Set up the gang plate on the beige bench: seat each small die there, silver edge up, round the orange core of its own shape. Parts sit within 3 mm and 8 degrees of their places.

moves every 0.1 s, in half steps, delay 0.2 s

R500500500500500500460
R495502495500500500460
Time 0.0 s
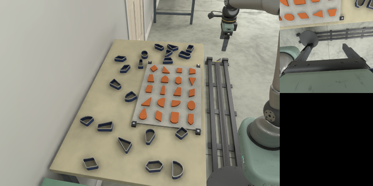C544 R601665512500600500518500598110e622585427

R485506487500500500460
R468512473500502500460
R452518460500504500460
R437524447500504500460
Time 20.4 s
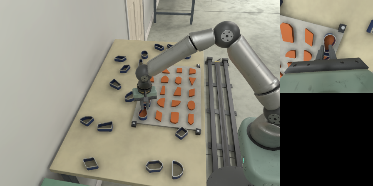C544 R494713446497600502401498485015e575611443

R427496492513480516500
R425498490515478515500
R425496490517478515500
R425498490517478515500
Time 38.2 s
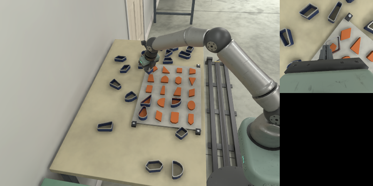C544 R500710526483594531587500549001e570621449

R522522553500510500500
R515524534502506500500
R505518515502504500500
R501510504
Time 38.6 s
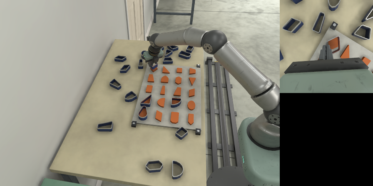C544 R506715539486594532591500541001e570627456

R500504500
hold
hold
hold
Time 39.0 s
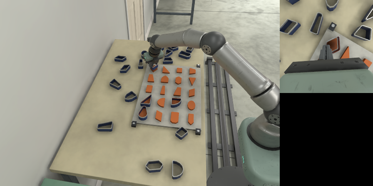C544 R506716539486594532591500541001e569628457

R502506498
R502514498
R500518500
R500516500
R500514500
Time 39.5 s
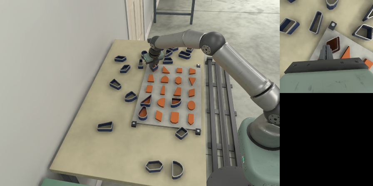C544 R506719539486594532591500541001e569629457

R500510500
R500506500
hold
hold
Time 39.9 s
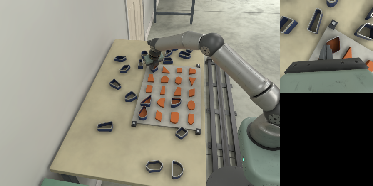C544 R506721539486594532591500541001e568630457

R500502500500500500514
hold
R500500500
hold
R500488500
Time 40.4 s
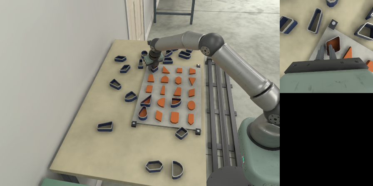C544 R506722539486594532591500541015e568630457

R500468500
R507456495498500500500
R518460488491500498500
R538474476482500493500
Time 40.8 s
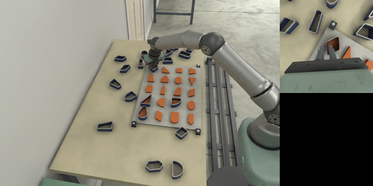C544 R506718539486594532591500541015e569629457

R560490462473498489500
R572498451469498486500
R574504451469498486500
R561510460473498489500
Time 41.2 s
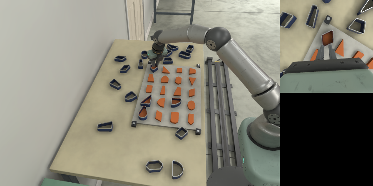C544 R516712532491598518591500541015e576621457

R543516471482500491500
R525516483489500494500
R509510492
hold
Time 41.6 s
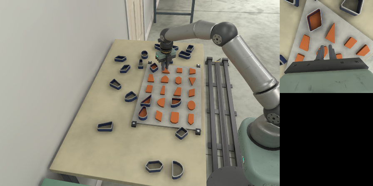C544 R528714525498600502591500542015e580619459

hold
hold
B500497500
B500489500
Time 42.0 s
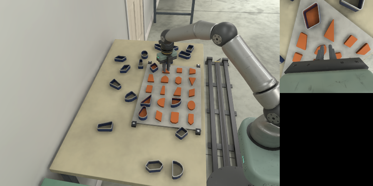C544 R529715524500600500591500542015e580620459

R500500502 B500478500
B500467499
B500457499
B500449499
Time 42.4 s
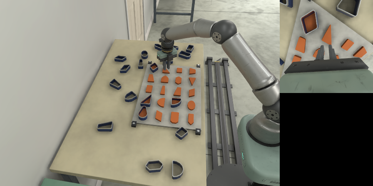C544 R531715533500600500591500542015e581620468

B500442499
B500438499
B500436499
B500436499
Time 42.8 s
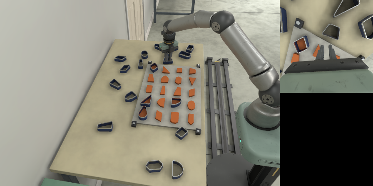C544 R535715558500600500591500542015e586620492

B500439499
B500443499
B500449499
B500457499
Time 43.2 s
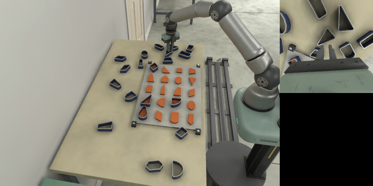C544 R540715582500600500591500541015e590620513

B500467499
B500478499
B500489500
hold
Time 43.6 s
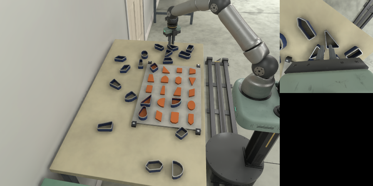C544 R544715600500600500591501541015e594620533

hold
hold
hold
R500502498
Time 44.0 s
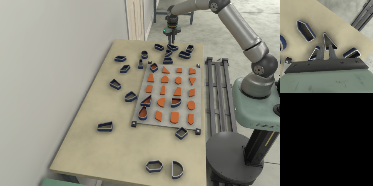C544 R544715601500600500591500541015e595620535

R495516495
R490532490
R492536491
R497530496
R500524500
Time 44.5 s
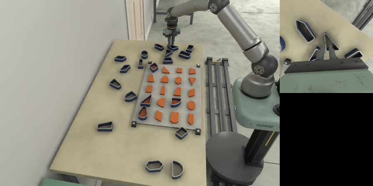C544 R543719600500600500591500541015e593621536

R500518500
R500508500
hold
R500500500500500500485
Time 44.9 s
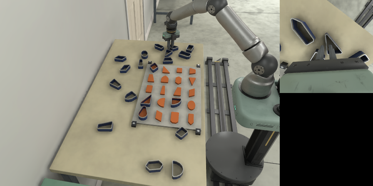C544 R543725600500600500591500541015e592623537

hold
hold
hold
R500498500
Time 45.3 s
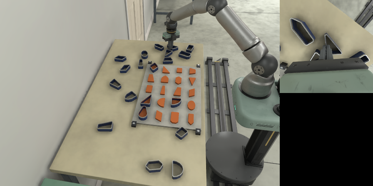C544 R543725600500600500591500541001e592623537

R500482500
R500464500
R496452489500504500500
R491450475500508500500
R485458454500512500500
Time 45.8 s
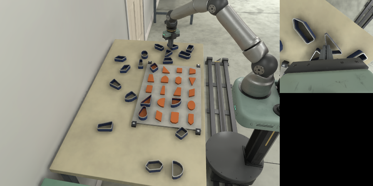C544 R543721600500600500591500541001e593622536

R481470434500518500500
R474484417500524500500
R472494408500526500500
R471500404500526498500
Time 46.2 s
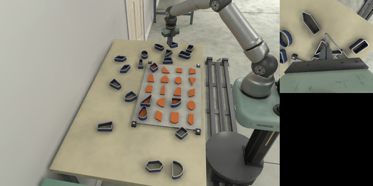C544 R539711588499600500595501530001e593612525

R472500406500526498500
R470500406500526500500
R472498406500526500500
R471498404500526500500
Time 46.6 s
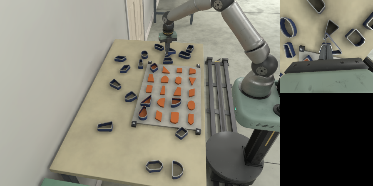C544 R533711566500600500599500510001e590606512

R472502408500526500500
R476508419498522500500
R481516432498518500500
R487522452500514500500
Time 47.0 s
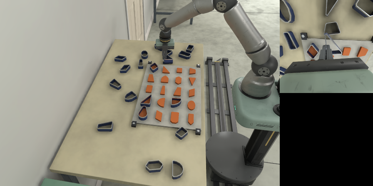C544 R527712546500600500600500490001e588603501

R490524471500508500500
R496518489500504500500
R499512496
hold
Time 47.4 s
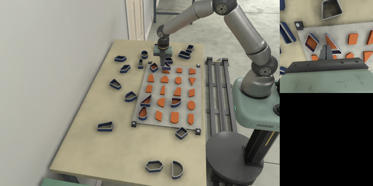C544 R524716536500600500598500481001e586604497

hold
hold
R500506498
R500514498
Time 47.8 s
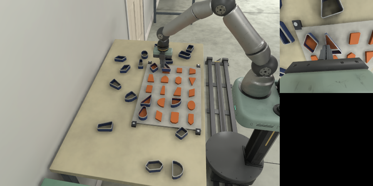C544 R524717536500600500598500481001e586605498

R500518498
R500516500
R500514500
R500512500
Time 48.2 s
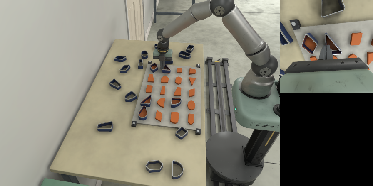C544 R524721536500600500598500481001e584606498

hold
hold
R500502500500500500514
hold
hold
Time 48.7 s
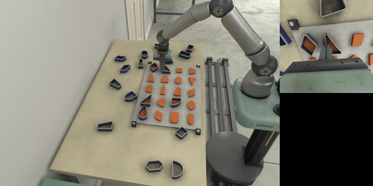C544 R524722536500600500598500481001e584607498

hold
R500496500
R500478500
R498460502500498500500
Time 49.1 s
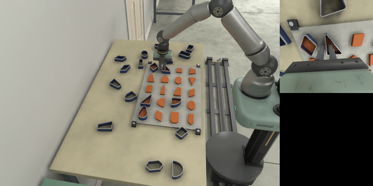C544 R524722536500600500598500481015e584607498

R499456515500492500500
R498464533500486500500
R498480553500478500500
R497494570500470500500
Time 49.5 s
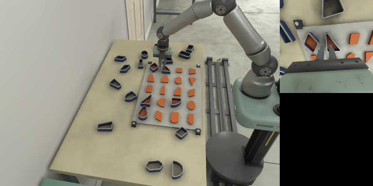C544 R524714538500600500599500485015e587604499

R496502576500466500500
R497502578500466500500
R496500576500466500500
R496500576500466500500
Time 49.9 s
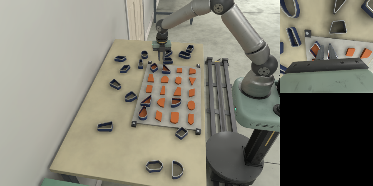C544 R523713553500600500600500508015e586609509

R496500576500466500500
R496502576500466500500
R496500576500466500500
R494500576500468500500
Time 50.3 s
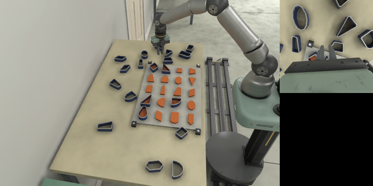C544 R522713568500600500595500531015e585614517

R494500576500468500500
R496502576500466500500
R497504578502466502500
R496508572502468502500
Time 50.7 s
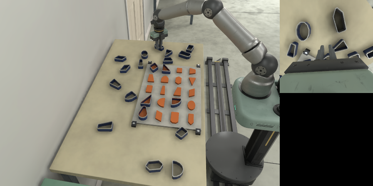C544 R521713585500600499584500554015e584624529

R498514555500476500500
R499518535500484500500
R499516516
R499510504
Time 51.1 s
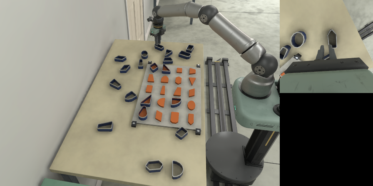C544 R521715602500600499568500573015e583639540

R500504500
R500502500
hold
hold
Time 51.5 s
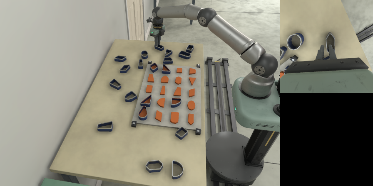C544 R520717603500600500567500574015e583640540

R500520500
R500538502
R500538502
R500524500
R500512500
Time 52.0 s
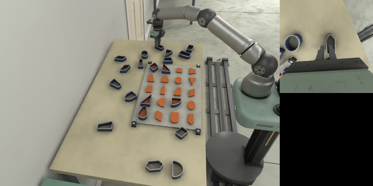C544 R520721603500600500567500574015e582642541

R500506500
hold
R500500500500498500485
hold
